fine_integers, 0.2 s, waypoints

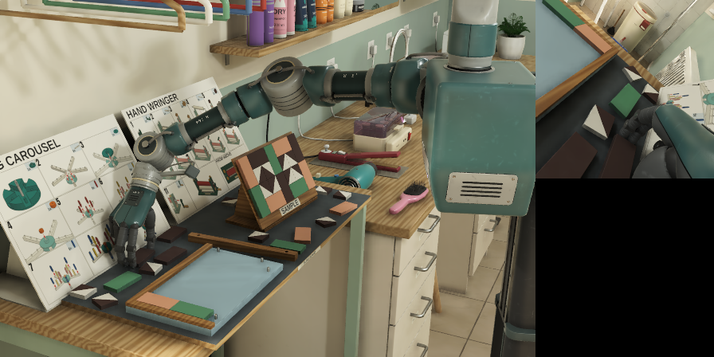R 667 -173 906, 0 2 -100, 27 96 2, 70, tips 15 0 124, 24 85 125, 6 86 125, -10 41 65, -21 39 59. Base. Camera 245 1249 1609, 10 -93 -34, -99 -11 1
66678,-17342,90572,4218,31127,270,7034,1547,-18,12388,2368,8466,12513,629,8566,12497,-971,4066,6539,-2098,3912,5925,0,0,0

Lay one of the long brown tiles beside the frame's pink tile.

66567,-17273,90670,4209,31148,334,5324,1549,1782,12385,2362,7885,12511,629,8015,12443,-971,4066,6242,-2098,3912,5628,0,6,-2
